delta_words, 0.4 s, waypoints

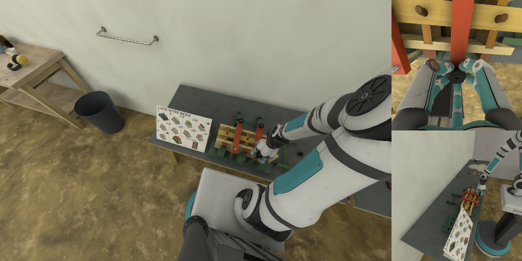R 372 742 269, 0 100 -1, 38 -1 -92, 30, tips 0 -22 146, 21 -9 147, 16 17 146, -12 20 146, -22 -5 146. Base. Camera 949, 0 86 50, 100 0 0

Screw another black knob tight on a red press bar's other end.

R right 1 up 1 cw 39 open 3t500498499i502503499m497503499r496499499l500497500 B500500500
